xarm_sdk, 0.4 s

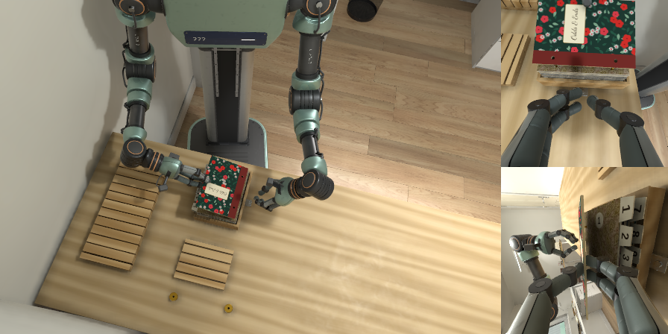R 434 -66 113, 24 91 -35, -9 -33 -94, 0, tips 0 -7 145, 12 7 146, -12 6 146. L 477 113 89, -16 -59 -79, -97 26 0, 6, tips 0 12 145, 12 -11 147, -12 -11 146. Base. Camera 915 10 1245, -42 5 -90, 2 100 5
right.set_servo_cartesian([433.6, -66.5, 113.1, -110.2, -0.1, -14.6])
right.set_gripper_position(0)
right.move_thumb(0.0, -7.4, 144.5)
right.move_index(11.5, 6.8, 145.8)
right.move_middle(-11.5, 6.5, 146.2)
left.set_servo_cartesian([477.4, 112.6, 88.6, 179.7, -37.7, -104.8])
left.set_gripper_position(42)
left.move_thumb(0.0, 12.2, 145.5)
left.move_index(11.5, -11.3, 146.8)
left.move_middle(-11.5, -11.2, 146.5)
base.move(0.0, 0.0, 0.0)

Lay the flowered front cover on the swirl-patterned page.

right.set_servo_cartesian([434.1, -64.2, 97.8, -111.4, -0.3, -14.6])
right.move_thumb(0.0, 14.0, 132.6)
right.move_index(11.5, -9.5, 137.3)
right.move_middle(-11.5, -10.9, 136.7)
left.set_servo_cartesian([477.4, 112.5, 88.5, 179.7, -37.7, -104.8])
left.move_thumb(0.0, 11.9, 145.5)
left.move_index(11.5, -11.0, 146.7)
left.move_middle(-11.5, -10.9, 146.4)
base.move(-0.1, 0.1, 0.0)
